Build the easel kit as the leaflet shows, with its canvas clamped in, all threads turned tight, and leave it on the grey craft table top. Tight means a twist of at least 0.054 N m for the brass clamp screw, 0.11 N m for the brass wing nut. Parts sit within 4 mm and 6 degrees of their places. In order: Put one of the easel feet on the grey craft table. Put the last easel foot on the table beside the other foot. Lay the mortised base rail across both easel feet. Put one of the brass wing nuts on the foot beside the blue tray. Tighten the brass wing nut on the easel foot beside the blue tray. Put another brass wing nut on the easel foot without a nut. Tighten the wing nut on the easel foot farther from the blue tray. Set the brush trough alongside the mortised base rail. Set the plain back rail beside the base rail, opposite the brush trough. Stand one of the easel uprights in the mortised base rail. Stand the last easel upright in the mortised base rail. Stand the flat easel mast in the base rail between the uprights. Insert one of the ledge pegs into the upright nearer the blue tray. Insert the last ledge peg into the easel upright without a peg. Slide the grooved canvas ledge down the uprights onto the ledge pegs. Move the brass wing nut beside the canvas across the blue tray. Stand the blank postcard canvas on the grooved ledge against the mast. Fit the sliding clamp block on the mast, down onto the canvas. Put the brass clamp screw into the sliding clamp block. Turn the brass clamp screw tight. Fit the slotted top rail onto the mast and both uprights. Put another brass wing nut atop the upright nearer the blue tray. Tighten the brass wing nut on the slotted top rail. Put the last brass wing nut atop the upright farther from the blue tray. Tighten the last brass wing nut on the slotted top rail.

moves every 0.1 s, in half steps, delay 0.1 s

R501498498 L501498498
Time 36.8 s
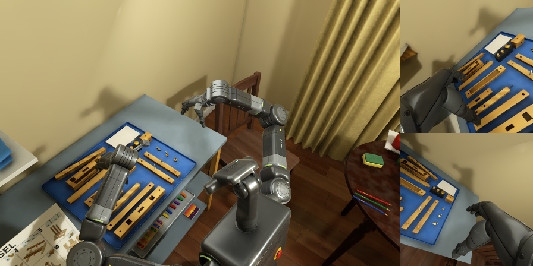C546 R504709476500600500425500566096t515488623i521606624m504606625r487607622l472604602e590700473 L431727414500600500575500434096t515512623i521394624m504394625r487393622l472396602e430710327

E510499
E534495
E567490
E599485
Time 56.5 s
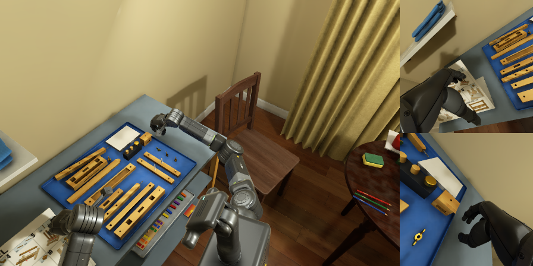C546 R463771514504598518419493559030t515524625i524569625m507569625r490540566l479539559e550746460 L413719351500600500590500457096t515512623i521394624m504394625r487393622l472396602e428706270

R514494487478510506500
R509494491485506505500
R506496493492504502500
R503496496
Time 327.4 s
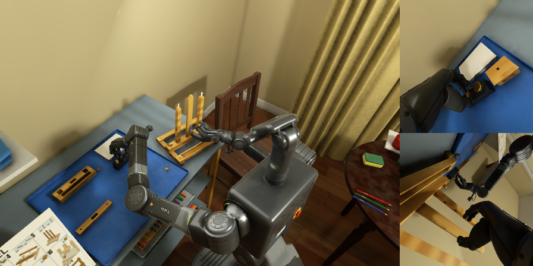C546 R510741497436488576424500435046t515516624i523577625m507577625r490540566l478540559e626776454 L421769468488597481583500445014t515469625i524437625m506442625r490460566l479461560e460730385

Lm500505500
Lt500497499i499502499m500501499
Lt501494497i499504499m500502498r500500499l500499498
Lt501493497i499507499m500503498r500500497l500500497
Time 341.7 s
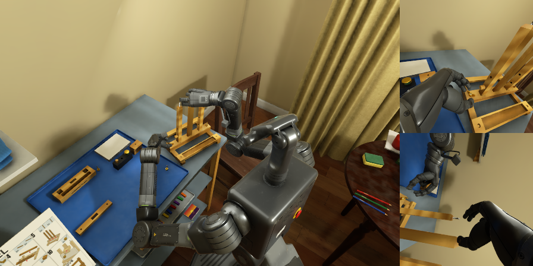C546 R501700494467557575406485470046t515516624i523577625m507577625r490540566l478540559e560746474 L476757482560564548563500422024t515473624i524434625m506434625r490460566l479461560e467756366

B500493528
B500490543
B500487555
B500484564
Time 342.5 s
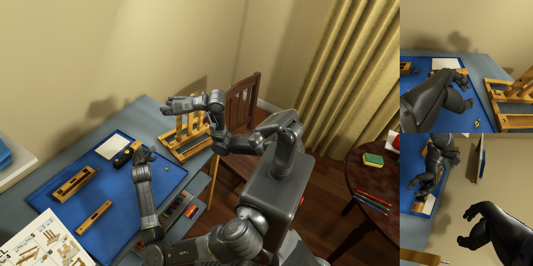C546 R477700477447557563418485445046t515516624i523577625m507577625r490540566l478540559e540746474 L457757458544564563582500443024t515473624i524434625m506434625r490460566l479461560e480756344

B500485563
B500487556
B499490544
B499493530
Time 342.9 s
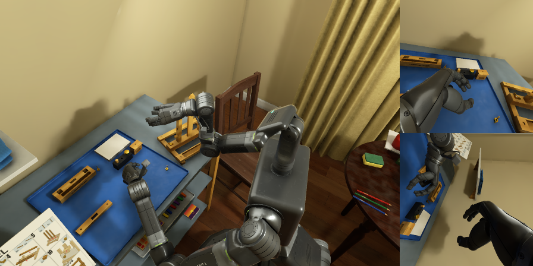C546 R465700462436557552430485430046t515516624i523577625m507577625r490540566l478540559e527746471 L448757439531564570591500459024t515473624i524434625m506434625r490460566l479461560e493756332

B500497514
hold
hold
hold
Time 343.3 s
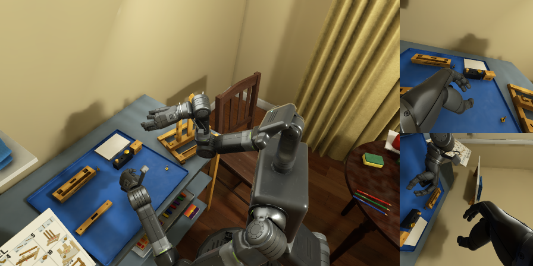C546 R462700457433557548434485426046t515516624i523577625m507577625r490540566l478540559e523746469 L446757433527564572594500465024t515473624i524434625m506434625r490460566l479461560e497756329

hold
R494508501496502497500t500502500i500499500m500499500e504500512
R481524503491504491500t500507500i500493500m500493500e510500527
R460546505484508486500t500508500i501492500e515498542
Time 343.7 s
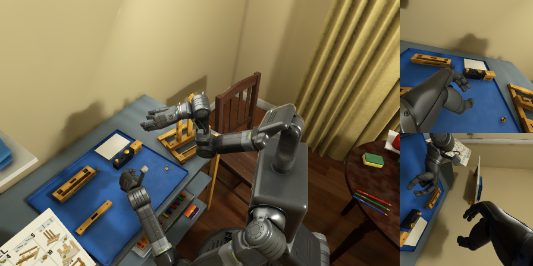C546 R461701457434558548434485427046t515516624i523577625m507577625r490540566l478540559e523746470 L446757433527564572594500465024t515473624i524434625m506434625r490460566l479461560e497756329

R445564507479514482500t501509499i500496500m500496499r500500499l501500499e516496548
R436578507477516478500t500501500i500498500m500498500r499500500l501499500e514490549
R434582508478516475500t500503500i500496500m500496500e511484542
R433584506481516476500t501509498i500494499m500495499r500500499l500500499e503488519
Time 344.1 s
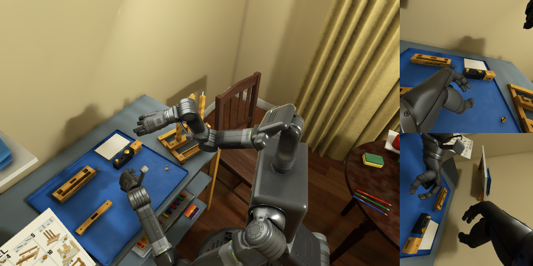C546 R451714458446571545426485435031t515525624i523570626m507570625r490540566l479539559e526745479 L446757433527564572594500465024t515473624i524434625m506434625r490460566l479461560e497756329

R432584504482516478500t500501500i500498500m500498500r500501500l500500501e497486506
R430588501482516478500t500504499i500497499m500498499l500500501e490482503
R429584503482516478500t501512497i499493498m499493498r500501498l500500498e485474501
R429586503482514478500t500501500i500499500m500499500r501500500l500500499e480470497
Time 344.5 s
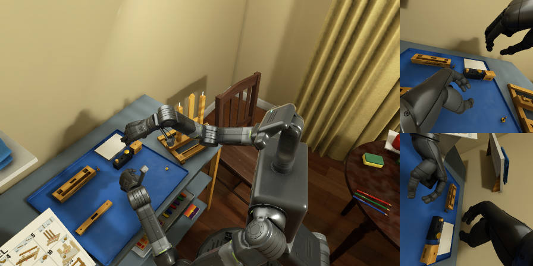C546 R438732459464584540417490446023t515528624i524566625m507566625r490540566l479539560e526742482 L446757433527564572594500465024t515473624i524434625m506434625r490460566l479461560e497756329

R430584505480514479500t499495501i500503501m500502501r500500501l501500500e475472482
R432582509478512480500
R439574512477508483500m500502501l500500501
R454556511481504485500
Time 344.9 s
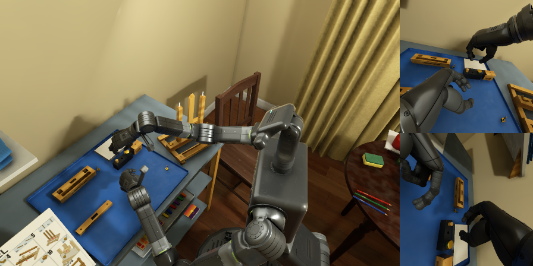C546 R426748460480593532411497455020t515530623i523565625m506565625r490540566l479539559e521736479 L446757433527564572594500465024t515473624i524434625m506434625r490460566l479461560e497756329

R471538509485502490500
R486516503
hold
hold
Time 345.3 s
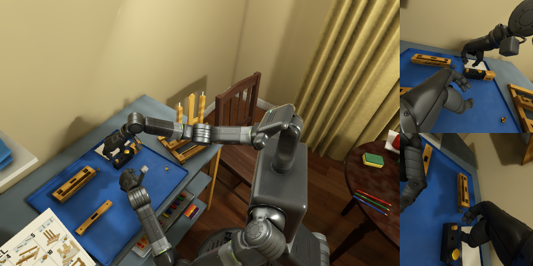C546 R417759462491597521409501458024t515527624i523566625m506566625r490541566l478539560e517732473 L446757433527564572594500465024t515473624i524434625m506434625r490460566l479461560e497756329

hold
hold
R503520501500522500500
R503540501500540500500
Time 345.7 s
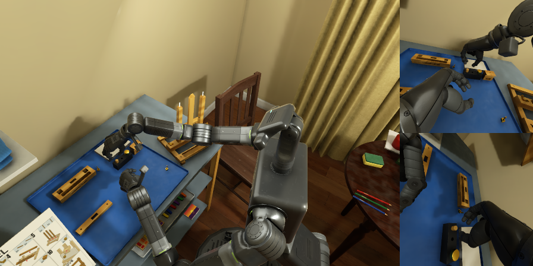C546 R417759462490597521409500458024t515527624i523566625m506566625r490541566l478539560e517732473 L446757433527564572594500465024t515473624i524434625m506434625r490460566l479461560e497756329

R504550498500534500500
R502540499
R503524501
R503508501
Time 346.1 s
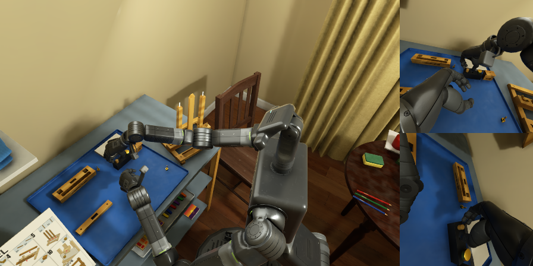C546 R417768462495597522403500476024t515527624i523566625m506566625r490541566l478539560e518737471 L446757433527564572594500465024t515473624i524434625m506434625r490460566l479461560e497756329

hold
hold
Rt500504501i500496500m500495500
hold
Rt500504500i500495500m500495500
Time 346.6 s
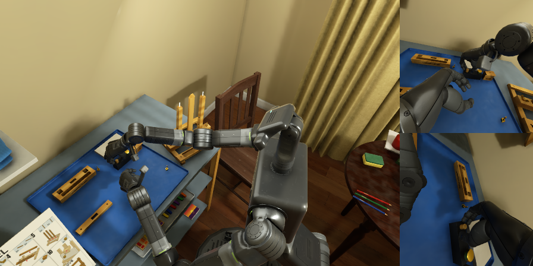C546 R417769462495597522403500476020t515529624i523564625m506564626r490541566l478539560e518737471 L446757433527564572594500465024t515473624i524434625m506434625r490460566l479461560e497756329

Rt500506500i500495500m500495500
Ri500495500m500495500
Rt500505500i500495500m500494500
Rt500501500i500495500m500494500
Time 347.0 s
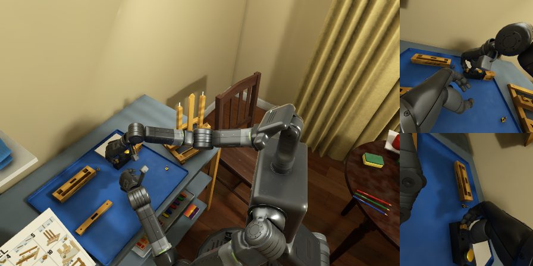C546 R417769462495597522403500476009t515534625i524558626m506558626r490541566l478539560e518737471 L446757433527564572594500465024t515473624i524434625m506434625r490460566l479461560e497756329

Rt501504499i500498500m500498499
Rt501510496i499497498m500497497r500500498l501500498
Rt502516494i499495497m500496496r500500497
Rt502516495i499494497m499495497l501500497
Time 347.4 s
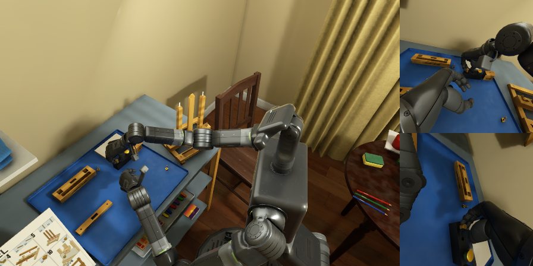C546 R417769462495597522403500476006t515536624i524557626m506556625r490541565l479539559e518737471 L446757433527564572594500465024t515473624i524434625m506434625r490460566l479461560e497756329

Rt501513495i498492497r500500497
Rt501512496r500500497l501500497
Rr500500497
Rr500500497l500500498
